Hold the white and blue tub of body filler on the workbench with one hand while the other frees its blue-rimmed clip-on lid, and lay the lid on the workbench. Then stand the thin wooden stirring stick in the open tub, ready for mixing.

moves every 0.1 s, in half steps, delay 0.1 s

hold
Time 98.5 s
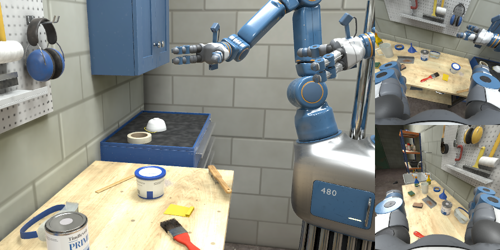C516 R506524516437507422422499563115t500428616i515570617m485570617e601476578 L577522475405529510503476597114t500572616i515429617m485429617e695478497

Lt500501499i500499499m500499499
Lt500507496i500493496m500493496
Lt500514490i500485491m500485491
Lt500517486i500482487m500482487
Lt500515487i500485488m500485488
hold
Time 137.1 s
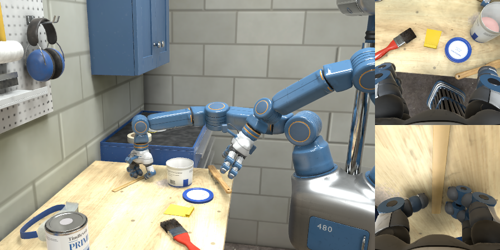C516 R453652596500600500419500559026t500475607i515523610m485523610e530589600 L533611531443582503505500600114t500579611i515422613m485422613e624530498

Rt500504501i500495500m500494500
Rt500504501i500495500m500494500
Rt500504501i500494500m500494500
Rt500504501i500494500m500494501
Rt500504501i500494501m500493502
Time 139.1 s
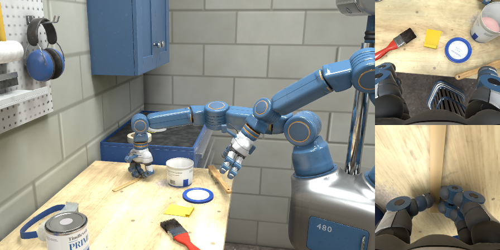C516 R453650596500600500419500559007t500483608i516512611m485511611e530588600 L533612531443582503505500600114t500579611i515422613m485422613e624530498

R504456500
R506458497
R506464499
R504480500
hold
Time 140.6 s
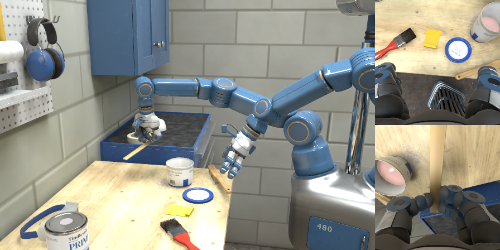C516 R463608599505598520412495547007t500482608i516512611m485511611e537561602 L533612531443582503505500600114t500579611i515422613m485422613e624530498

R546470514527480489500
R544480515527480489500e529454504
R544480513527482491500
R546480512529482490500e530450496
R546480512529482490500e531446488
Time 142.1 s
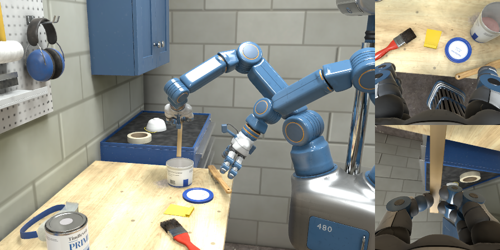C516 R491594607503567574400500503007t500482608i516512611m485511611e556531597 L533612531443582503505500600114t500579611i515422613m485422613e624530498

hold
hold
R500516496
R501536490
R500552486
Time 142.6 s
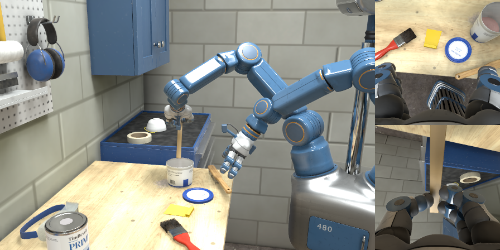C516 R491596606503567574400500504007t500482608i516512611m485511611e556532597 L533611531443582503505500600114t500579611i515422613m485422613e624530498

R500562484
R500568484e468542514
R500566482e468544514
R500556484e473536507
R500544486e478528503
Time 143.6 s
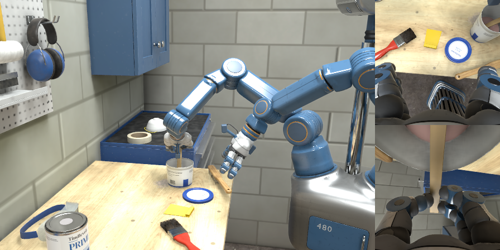C516 R491621600503567574400500504007t500482608i516512611m485511611e544547600 L533612531443582503505500600114t500579611i515422613m485422613e624530498

hold
hold
Rt500503498i500499499m500496497
Rt500501500m500499499
Rt500499500i500501499m500501499
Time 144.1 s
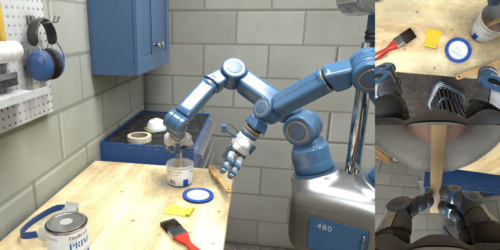C516 R491621600503567574400500504007t500483608i516512611m485511612e544547600 L533612531443582503505500600114t500579611i515422613m485422613e624530498

Rt500498500i500502499m500503499
Rt500497500i500503499m500504499
Rt500495500i500508499m500509499
Rt500494499i500509499m500509499
Rt500497500
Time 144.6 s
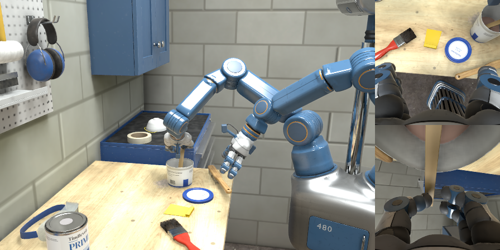C516 R491621600503567574400500504017t500478608i516517609m485517610e544547600 L533612531443582503505500600114t500579611i515422613m485422613e624530498

Rm500504500
hold
R502496498t500498500i500503500m500503500
R500486486t500492500i500508501m500509500
R499474474t500490500i500510501m500510500
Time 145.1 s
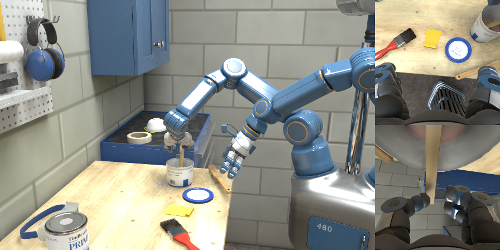C516 R491620599503567574400500504024t500476608i516522609m485522609e544546600 L533612531443582503505500600114t500579611i515422613m485422613e624530498

R499454464496500500500i500508500
R498438456490500501500e514470486
R498428456484500500500e523466489
R499426464480500501500e529462490
R501440474482500500500
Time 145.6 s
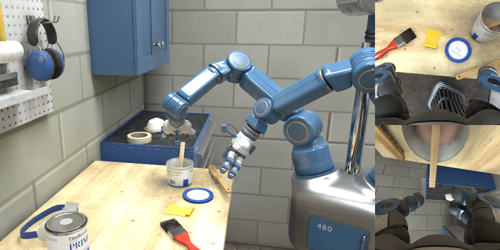C516 R491605588502574567400500503041t500467608i516531609m485531610e547540596 L533612531443582503505500600114t500579611i515422613m485422613e624530498

R500458482488500500500
R499480492
hold
R500500500
hold
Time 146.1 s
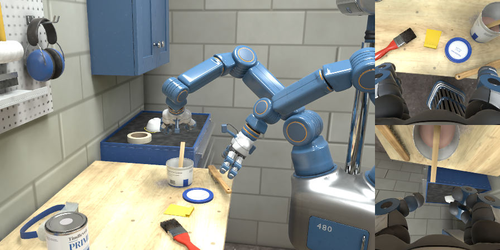C516 R491597585502579562400500503042t500467608i516531609m485531610e551535595 L533612531443582503505500600114t500579611i515422613m485422613e624530498

hold
hold
hold
hold
hold
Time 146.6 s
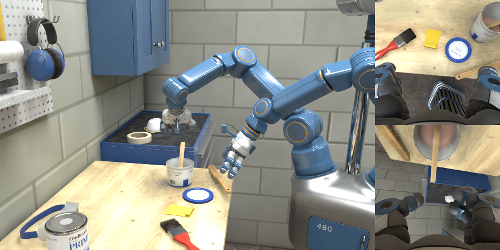C516 R491597585502579562400500503042t500467608i516531609m485531610e550535595 L533612531443582503505500600114t500579611i515422613m485422613e624530498

hold
hold
hold
hold
hold
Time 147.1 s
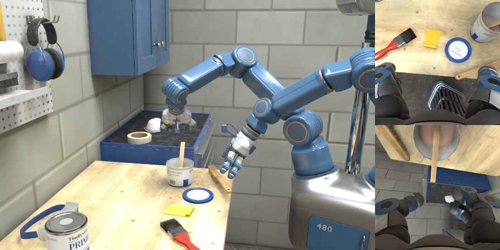C516 R491597585502579562400500503042t500467608i516531609m485531610e550535595 L533612531443582503505500600114t500579611i515422613m485422613e624530498

hold
hold
hold
hold
hold
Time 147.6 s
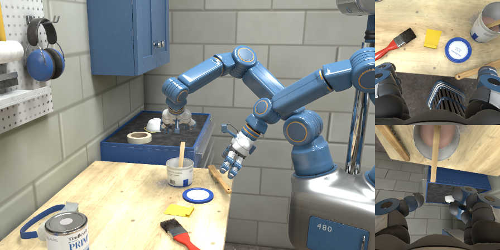C516 R491597585502579562400500503042t500467608i516531609m485531610e550535595 L533612531443582503505500600114t500579611i515422613m485422613e624530498

done
